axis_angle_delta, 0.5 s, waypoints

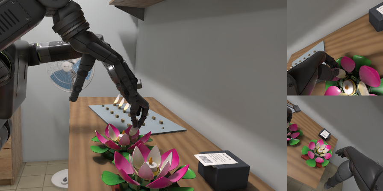R 329 -462 302, 0 0 -100, 100 0 0, 96, tips 15 -12 123, 21 106 124, 4 106 125, -13 107 122, -28 104 102. L 507 -70 105, -11 -4 -99, -92 -37 11, 0, tips 15 -40 124, 24 -51 125, 6 -51 125, -10 -42 56, -22 -42 50. Base. Camera 270 -1015 425, 26 94 -21, 97 -25 6

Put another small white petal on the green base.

right position: 0.0 0.0 0.0; rotation: -0.82 -0.58 0.01 0.1; thumb: 0.0 0.0 0.0
left position: 0.0 0.0 -0.4; thumb: 0.2 -1.4 -0.5; index: -0.2 0.7 -0.3; middle: 0.0 0.6 -0.4; ring: 0.0 0.0 0.1; little: 0.0 0.0 0.0
base: 0.0 0.0 0.0
